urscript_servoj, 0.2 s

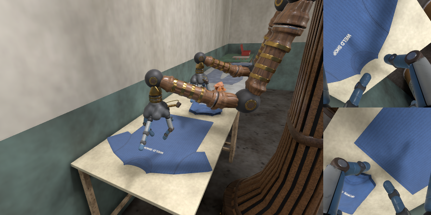R joints 51 16 -74 109 16 -112 33, 551 -136 1023, 0 0 -100, 100 -7 0, 50, tips 0 -35 179, 146 0 157, 0 35 179, -146 0 157. L joints 26 15 -3 97 1 -112 -26, 592 457 1023, 0 0 -100, -100 7 0, 50, tips 0 35 179, 146 0 158, 0 -35 179, -143 0 160. Torso joints 635. Base. Camera 218 1127 1492, 42 -82 -39, -90 -44 -6
servoj([0.8895, 0.2755, -1.2947, 1.9048, 0.2821, -1.9629, 0.5803]) # right
rq_move(190) # right
set_thumb([0.000, -0.035, 0.179]) # right
set_index([0.146, 0.000, 0.157]) # right
set_middle([0.000, 0.035, 0.179]) # right
set_ring([-0.146, 0.000, 0.157]) # right
servoj([0.4508, 0.2576, -0.0567, 1.7003, 0.0219, -1.9541, -0.4583]) # left
rq_move(190) # left
set_thumb([0.000, 0.035, 0.179]) # left
set_index([0.146, 0.000, 0.158]) # left
set_middle([0.000, -0.035, 0.179]) # left
set_ring([-0.143, 0.000, 0.160]) # left
set_torso([0.635])
set_base([0.000, 0.000, 0.0000])

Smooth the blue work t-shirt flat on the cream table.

servoj([0.8838, 0.2779, -1.2904, 1.9075, 0.2846, -1.9663, 0.5832]) # right
rq_move(189) # right
servoj([0.4503, 0.2567, -0.0550, 1.7079, 0.0214, -1.9589, -0.4593]) # left
set_thumb([0.000, 0.034, 0.179]) # left
set_middle([0.000, -0.034, 0.179]) # left
set_ring([-0.147, 0.000, 0.156]) # left
set_torso([0.610])
